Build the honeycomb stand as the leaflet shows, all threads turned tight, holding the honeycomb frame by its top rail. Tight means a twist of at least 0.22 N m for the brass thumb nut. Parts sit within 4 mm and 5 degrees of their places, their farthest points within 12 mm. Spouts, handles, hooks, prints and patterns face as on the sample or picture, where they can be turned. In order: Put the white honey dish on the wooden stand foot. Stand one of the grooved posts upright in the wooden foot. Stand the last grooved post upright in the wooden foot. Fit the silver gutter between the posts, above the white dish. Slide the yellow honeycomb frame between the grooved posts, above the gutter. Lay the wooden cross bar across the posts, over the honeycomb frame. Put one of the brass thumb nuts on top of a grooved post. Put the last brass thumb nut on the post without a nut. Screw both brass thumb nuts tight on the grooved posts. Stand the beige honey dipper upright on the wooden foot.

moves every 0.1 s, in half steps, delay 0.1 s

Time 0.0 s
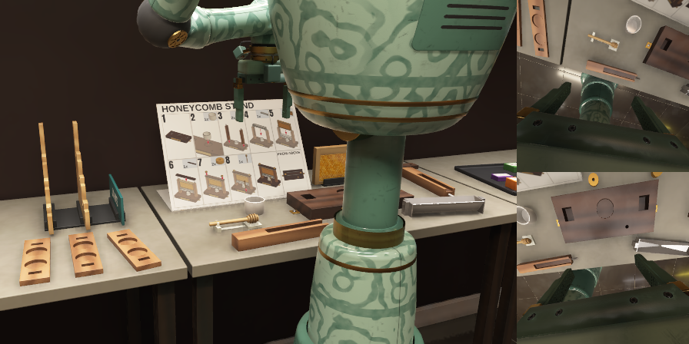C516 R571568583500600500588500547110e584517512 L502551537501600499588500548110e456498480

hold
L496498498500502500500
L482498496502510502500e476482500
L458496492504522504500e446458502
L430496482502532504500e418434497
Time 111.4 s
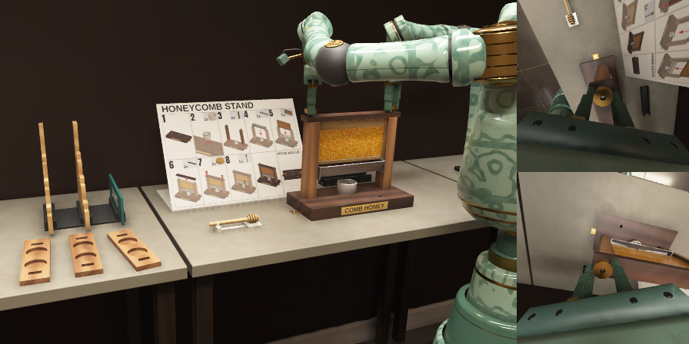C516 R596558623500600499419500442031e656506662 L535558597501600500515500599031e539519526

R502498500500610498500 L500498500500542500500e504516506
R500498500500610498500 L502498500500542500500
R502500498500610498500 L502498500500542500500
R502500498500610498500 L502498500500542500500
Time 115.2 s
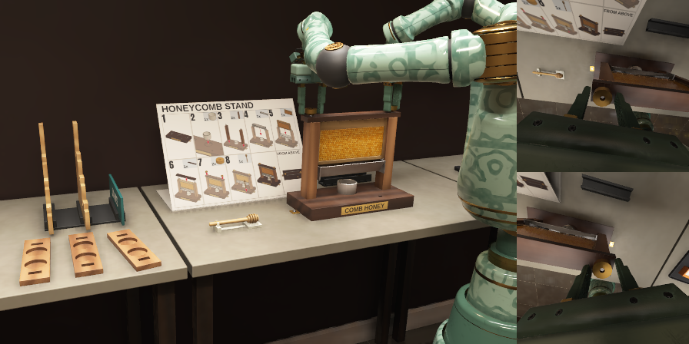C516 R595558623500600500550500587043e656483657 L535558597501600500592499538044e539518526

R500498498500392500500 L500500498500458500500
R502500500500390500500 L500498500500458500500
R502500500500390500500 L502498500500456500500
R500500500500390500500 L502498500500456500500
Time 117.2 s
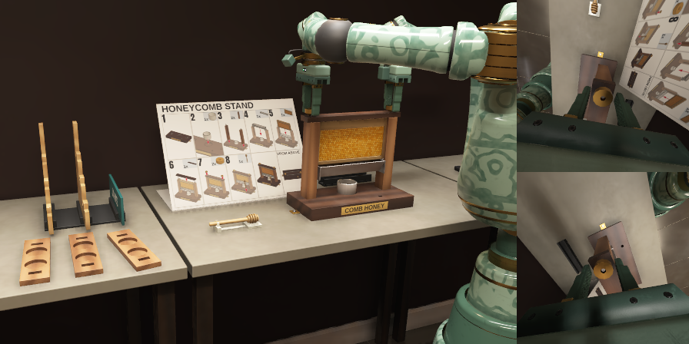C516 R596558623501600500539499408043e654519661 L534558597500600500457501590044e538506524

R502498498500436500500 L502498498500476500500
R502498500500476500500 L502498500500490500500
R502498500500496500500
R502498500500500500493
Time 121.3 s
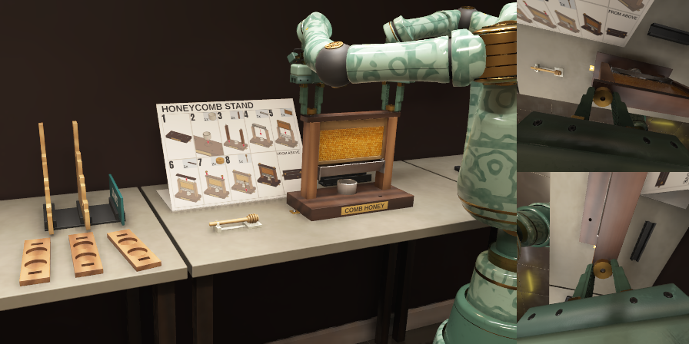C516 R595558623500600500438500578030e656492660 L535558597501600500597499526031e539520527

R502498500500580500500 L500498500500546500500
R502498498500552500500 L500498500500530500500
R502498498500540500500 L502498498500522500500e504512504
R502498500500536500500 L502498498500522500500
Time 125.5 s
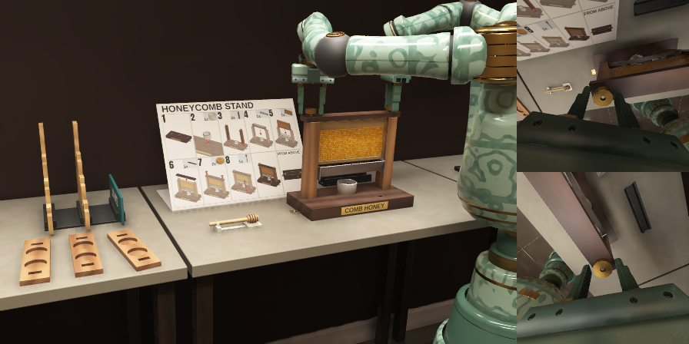C516 R595558623500600499472501596044e657491660 L535558597501600500599499511044e538512525

R500500498500390500500 L500500498500434500500
R500500500500390500500 L500498500500432500500
R500498500500390500500 L502498500500432500500
R500498500500392500500 L502498500500434500500
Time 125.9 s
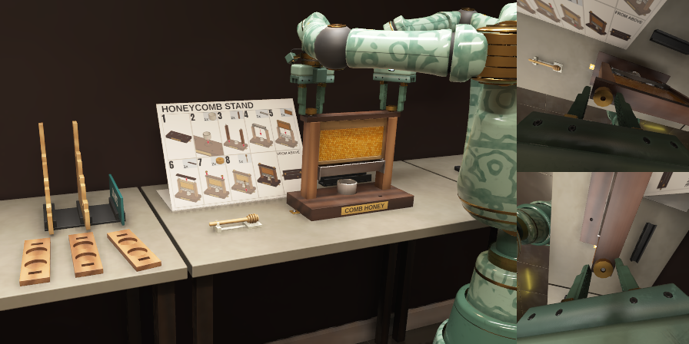C516 R595558623501600499411501545044e656498661 L534558597501600500582500557044e538508525

R502500500500392502500 L500500498500434500500
R502500500500390502500 L500498498500434500500
R502500500502390500500 L502498498500434500500
R500500498502390500500 L502498500500432500500
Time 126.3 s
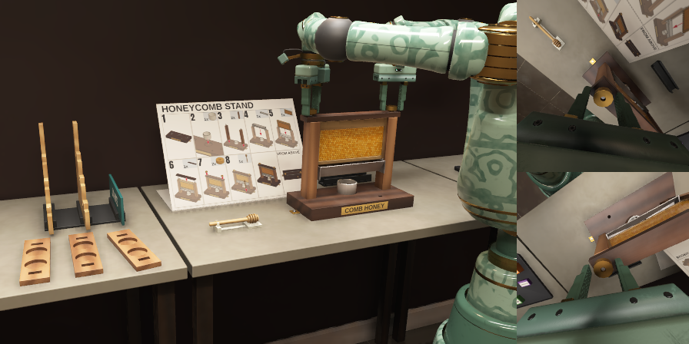C516 R596558623500600499406500467044e656505662 L534558597501600499545500589044e538504524

R500500498500390500500 L500500500500432500500
R500498498500390500500 L500498500502434500500
R500498498500390500500 L502498500502434500500
R502500498500390500500 L502498498500432500500e502488502
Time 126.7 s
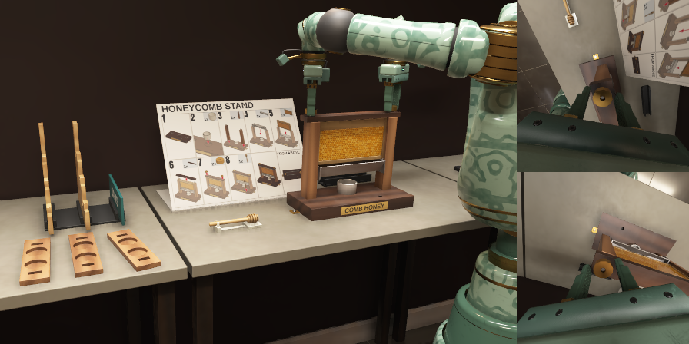C516 R595558623501600500450500413044e655510662 L534558597501600500503500600044e538501524

R502500500500390500500 L500500498500432500500
R500500500500390500500 L500500500500434500500
R500500500500390500500 L500498500500434500500
R500498500500398500481 L502498498500438500481
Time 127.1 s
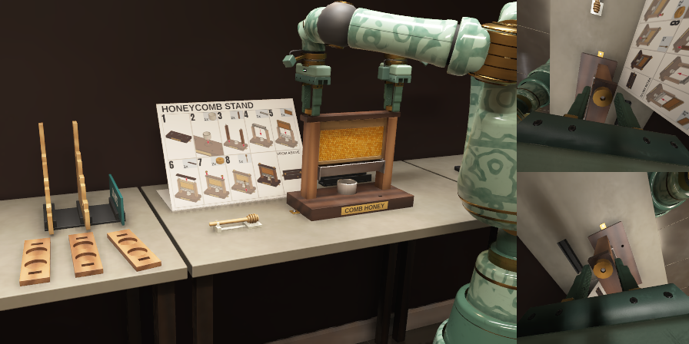C516 R596558623501600500539500408044e654519661 L534558597501600500449500586044e539497525

R502498498500436500500 L502498498500460500500
R502500498500474500500 L502498500500484500500
hold
hold
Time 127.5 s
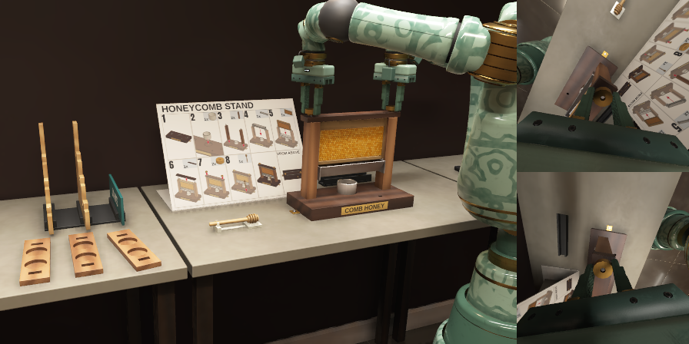C516 R596558623500600500572500430032e654522661 L534558597500600500429501571031e539496525

L502498500500500500490
R500500498500502500490
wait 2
R500500500498546500500e502494502 L500498498500536500500
R500500500498590500500 L500500498500570500500
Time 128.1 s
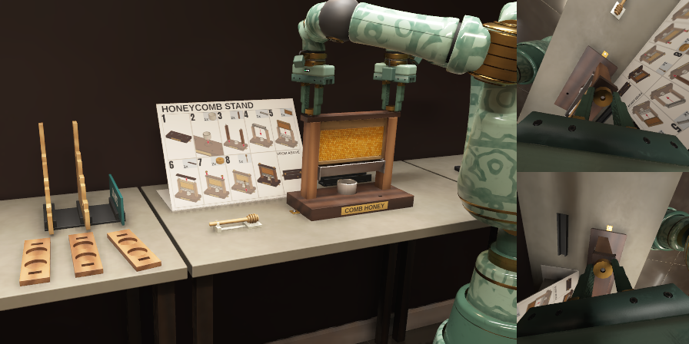C516 R596558623500600500563500422031e654521661 L535558597500600500436500577031e539496525

R500500498500610500500 L500500500500584500500
R500498500500474500500 L500498500500478500500
hold
hold
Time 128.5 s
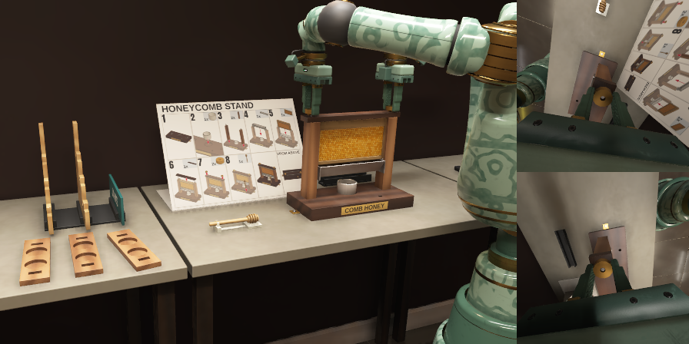C516 R595558623501600500556499417030e654520661 L534558597501600500441501581031e539497525

hold
hold
L502500498500544500500
L502500498500586500500
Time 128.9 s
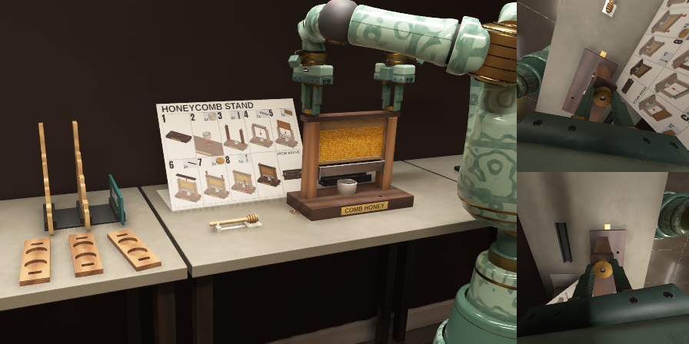C516 R595558623501600500556499417030e654520661 L534558597500600500444501583031e539497525

L502500498500604500500
L502500500500600500500
L502500500500576500500
L502500500500550500500
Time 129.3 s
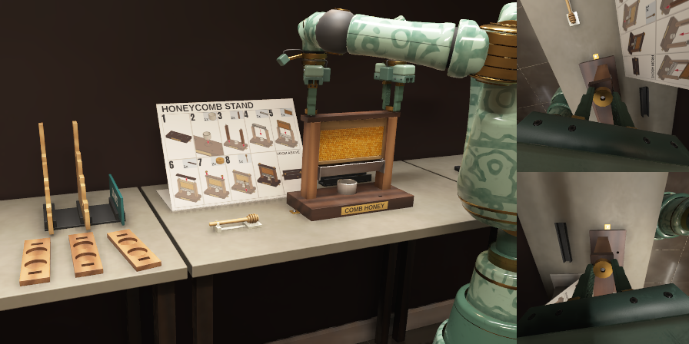C516 R595558623501600500557499418030e654520661 L535558597500600500517500599031e538503524

L502500498500536500500
L502500498500534500500
L500500498500534500500
L500500500500540500500
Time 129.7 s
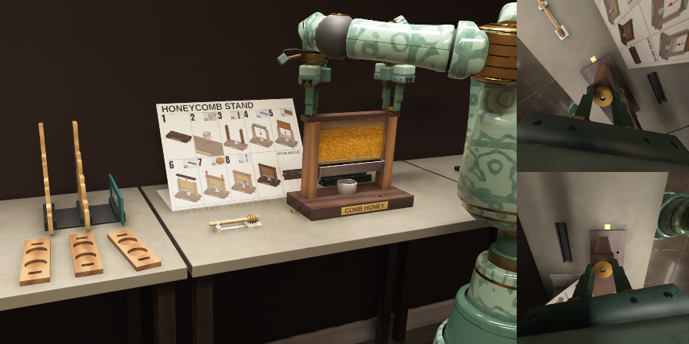C516 R595558623501600500557499418030e654520661 L535558597500600500543500590031e538505524

L502500500500562500500
L502500500500588500500
L502500498500600500500
L502500498500604498500
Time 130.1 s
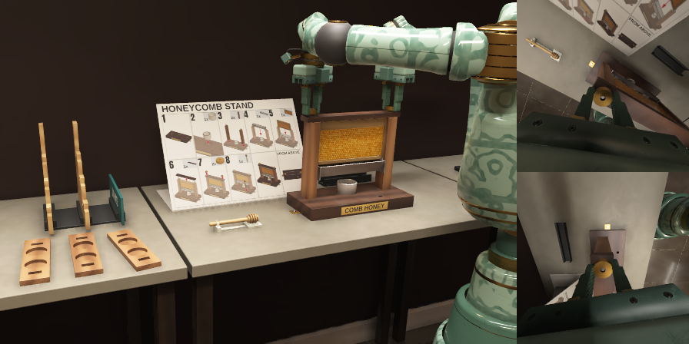C516 R595558623501600500557499418030e654520661 L535558597501600500580500560031e538508524

L502500498500604498500
L502500500500604500500e504534506
L502500500500604500500
L500500498500604498500
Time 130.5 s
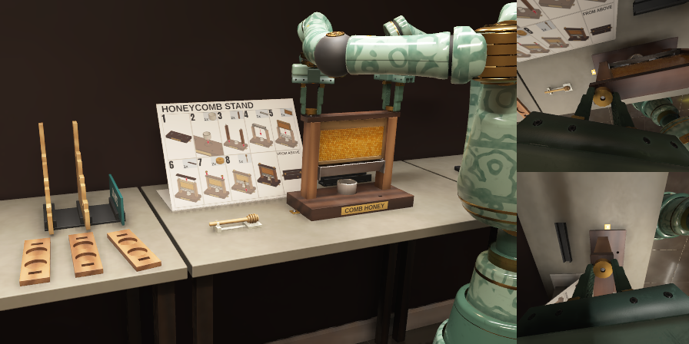C516 R595558623500600500557499418030e654520661 L535558597501600500597499478031e538515526

L500500498500604498500
L502500498500604500500
L502500500500604500500
L502500500500604498500e512534510
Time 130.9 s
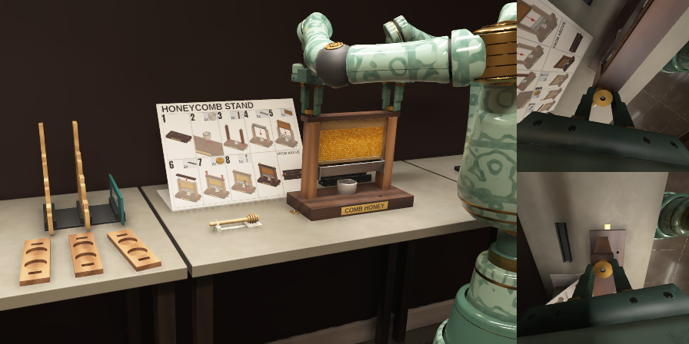C516 R595558623500600500557499418030e654520661 L535558597501600500555499416031e540520527

L502500498500604498500
L502500498500604500500e506514504
R502498498 L502500498500604500500e500498500
L502500498500600500500e498496500
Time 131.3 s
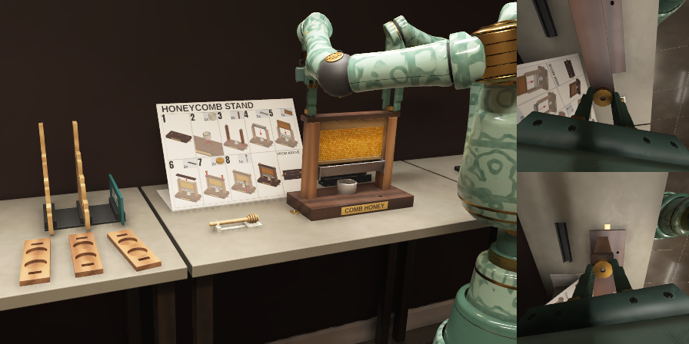C516 R595558623500600500557500418030e654520661 L535558597501600500481500402031e541524528

L500500500500576500500e498496500
L500500500500550500500
L500500498500536500500
L502500498500534500500
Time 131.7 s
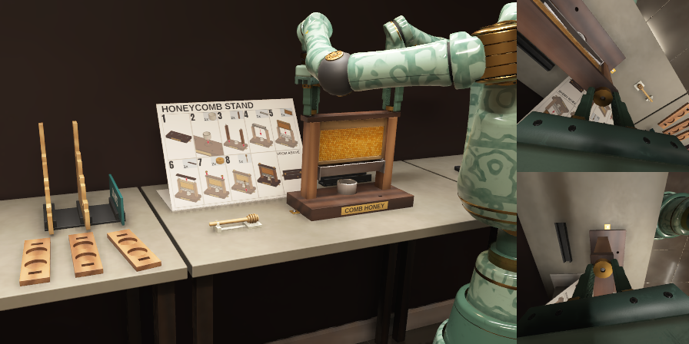C516 R595558623500600500557500417030e654520661 L535558597501600500443500418031e541524528

L502500500500534500500e500500502
L502500500500532500513
L500500500500522500500
hold
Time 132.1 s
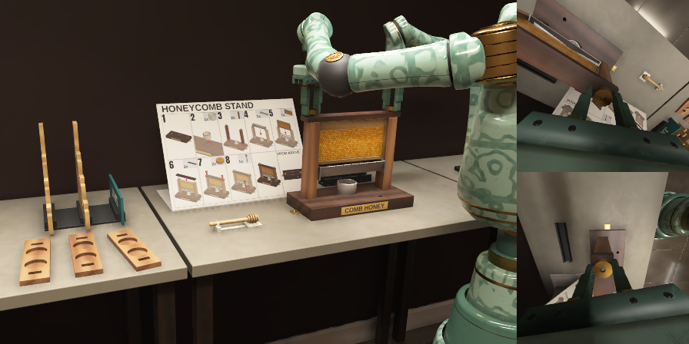C516 R595558623500600500557500418030e654520661 L535558597501600500425500434044e541525528

hold
L502498498500500500500
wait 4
L502498500500454500500
L502498500500410500500
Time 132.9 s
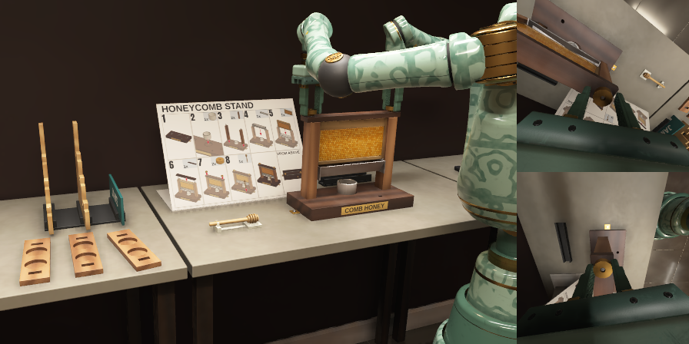C516 R595558623500600500557500418030e654520661 L535558597501600499426500432044e541524528

L500498498500392500500
L500500498500390500500
L502498500500390500500
L502498500500390500500
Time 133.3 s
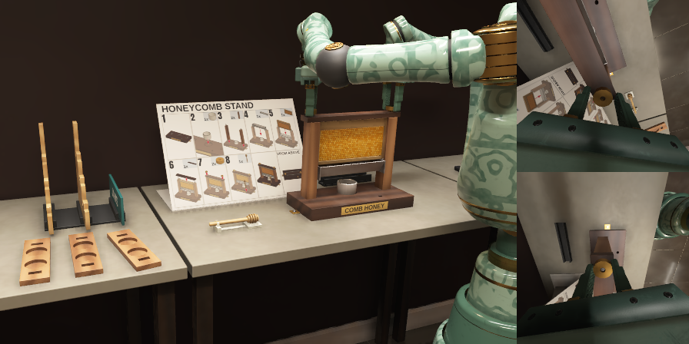C516 R595558623500600500557500418030e654520661 L535558597501600499497499400044e539517526

L500498498500390500500
L500498498500390500500
L502498500500390500500
L502498500500390500500
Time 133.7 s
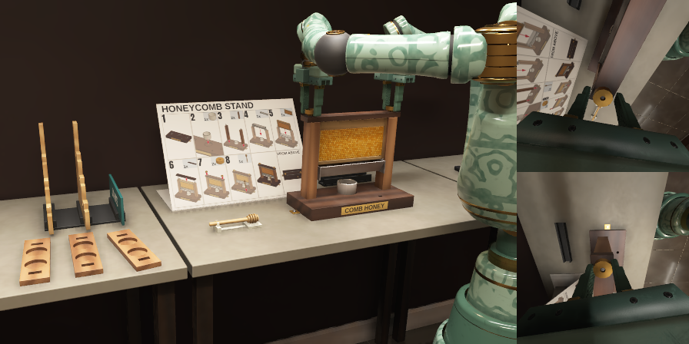C516 R595558623500600500557500418030e654520661 L535558597501600500571499429044e538510525

L502498498500390500500
L500498498500390500500
L500498500500392500500
L502498500500392500500
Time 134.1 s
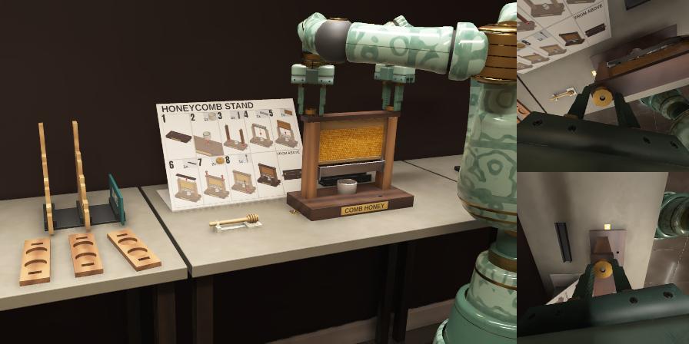C516 R595558623500600500557500418030e654520661 L535558597501600500600499493044e538506524

L502498498500390500500
L500498498500390500500
L502498500500390500500
L502498500500390500500
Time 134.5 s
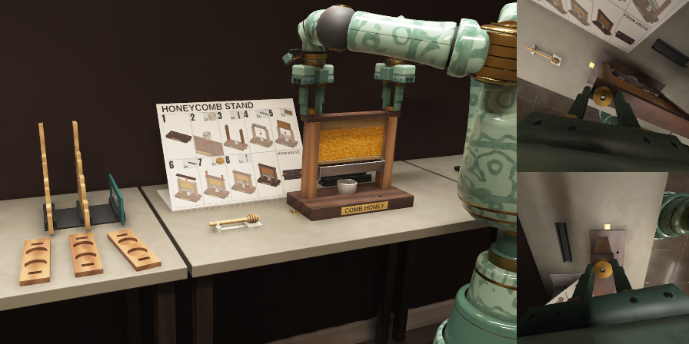C516 R595558623500600500557500418030e654520661 L535558597501600500574500567044e539499524

L502498500500390500500
L500498498500390500500
L500498500502390500500
L502498500502390500500
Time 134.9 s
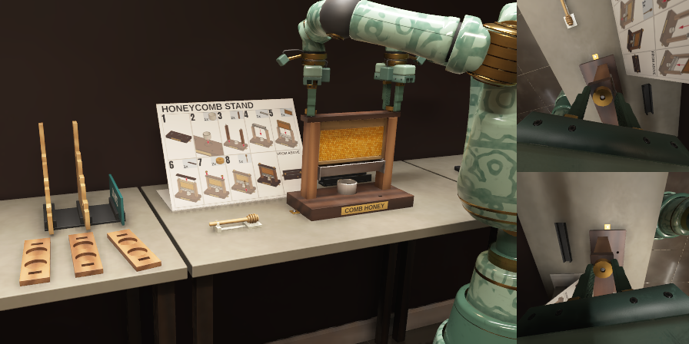C516 R595558623500600500557500418030e654520661 L535558597501600500492501600044e541492525

L502500498500390500500
L502498498500398500481
L500498500500436500500
L500498500500476500500
